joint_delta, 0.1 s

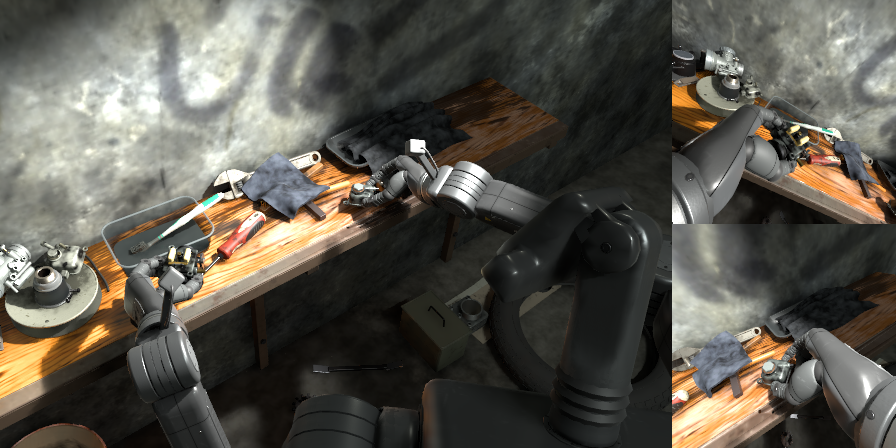R joints 118 -7 -94 53 -117 31 -87, 746 248 660, 0 74 -67, 100 0 0, 22, tips 14 22 124, 14 72 125, 6 45 63, -10 42 56, -22 42 51. L joints 30 15 63 141 39 -85 64, 460 504 704, 88 -23 -42, -24 -97 1, 39, tips 14 -22 124, 23 -77 125, 6 -74 125, -10 -43 56, -22 -42 51. Torso joints 6. Camera -149 199 1453, 71 9 -70, 15 -99 3

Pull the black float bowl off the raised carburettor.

R483483495466501483486485t503531490i505469489m500500500r500500500l501499501 L498470503485429546499485t505467490i500516497m499520493r500501501l501500501
